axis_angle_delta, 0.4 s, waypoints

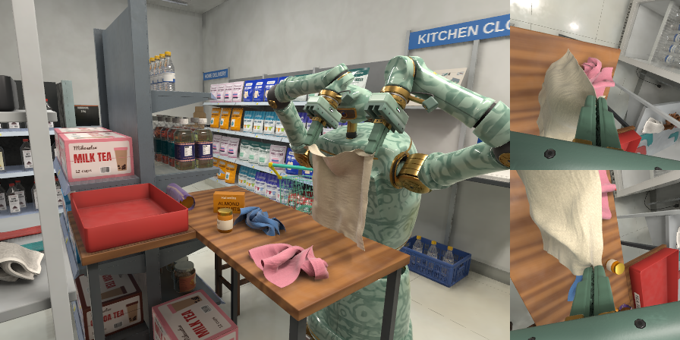R 476 82 278, 50 0 -87, 87 1 50, 1. L 474 284 280, 50 0 -87, 87 0 50, 2. Base. Camera 1109 714 374, -56 -80 -20, -82 57 2

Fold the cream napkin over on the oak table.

right gripper: 0.0
left position: 0.0 0.0 0.0; rotation: 0.38 0.72 -0.58 0.1; gripper: 0.0
base: 0.0 0.0 0.0
